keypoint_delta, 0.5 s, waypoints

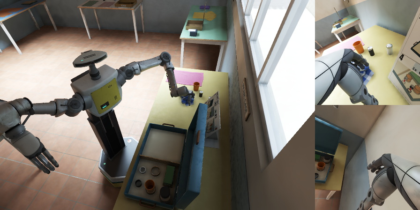R -500 673 373, 0 100 0, 76 0 -64, 104, tips 9 -10 133, 25 112 135, 7 113 135, -11 113 131. L 261 1184 1208, 23 97 -8, -33 1 -94, 89, tips 10 2 134, 25 -104 135, 7 -104 136, -11 -104 132. Base. Camera 1326, -3 71 70, 100 5 0

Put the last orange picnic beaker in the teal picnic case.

R500500501501500499501500499 L558490680546500514464497536t500500500i500500500m500500500r500500500 B500500500
